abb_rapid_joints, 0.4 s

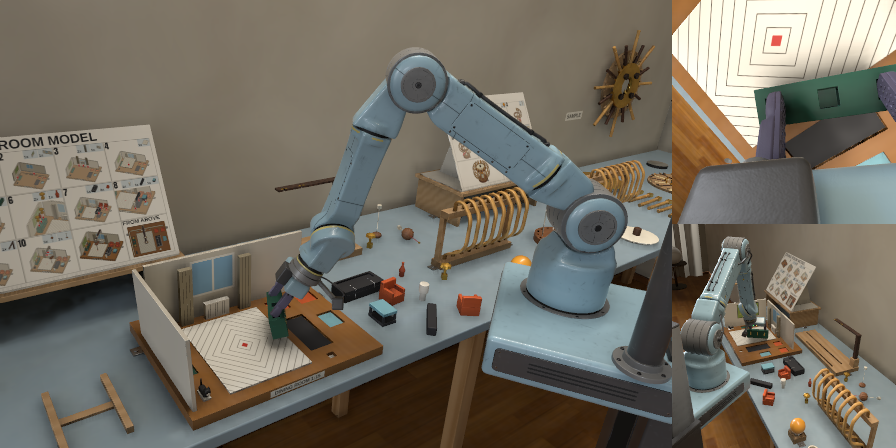R joints -18 52 0 113 -16 -20 17, 590 199 83, 46 27 -84, 49 -87 -1, 68. Torso joints 587. Base. Camera 176 1079 702, 30 -87 -40, -93 -35 7
MoveAbsJ [-18.3,51.8,0.1,112.9,-16.1,-20.4,16.7], vmax, fine, tool0;
g_MoveTo 67.9;
Set_torso [587.1];
Set_base [0.0,0.0,0.0];

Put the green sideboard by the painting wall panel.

MoveAbsJ [-4.9,62.7,25.2,90.3,-41.9,-0.1,5.6], vmax, fine, tool0;
g_MoveTo 58.9;
